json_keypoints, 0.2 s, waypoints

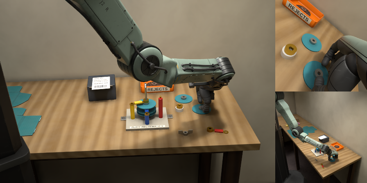R 655 133 862, 3 6 -100, 49 87 6, 17, tips 22 31 128, 23 82 130, 8 52 89, -13 48 80. Base. Camera -135 -673 1528, 46 76 -47, 84 -54 -5
{"arm": {"points": [651.9, 126.3, 981.6, 646.0, 117.0, 860.7, 664.0, 149.2, 863.0], "thumb": [22.4, 31.0, 128.4], "index": [23.4, 81.8, 130.2], "middle": [8.1, 52.1, 89.2], "ring": [-13.4, 48.4, 79.6]}, "base": [0.0, 0.0, 0.000]}

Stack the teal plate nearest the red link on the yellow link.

{"arm": {"points": [651.7, 125.9, 968.4, 645.9, 116.4, 847.5, 664.0, 148.8, 849.8], "thumb": [22.4, 30.6, 128.5], "index": [23.4, 81.8, 130.1], "middle": [8.1, 52.3, 88.8], "ring": [-13.4, 48.4, 79.7]}, "base": [0.9, 0.0, -0.001]}
